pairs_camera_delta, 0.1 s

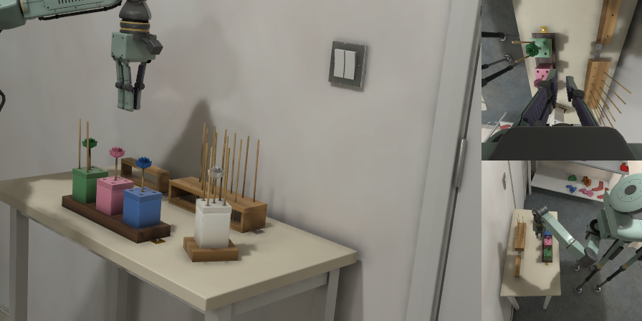R -239 -128 1631, -9 97 22, 71 -10 69, 15. Base. Camera 520, 8 -97 -23

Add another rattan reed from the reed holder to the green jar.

position x=+54 y=+6 z=+8 rotation rx=+0.3 ry=+0.1 rz=-0.4 | base forward=+0 left=+0 turn_left=+0.0
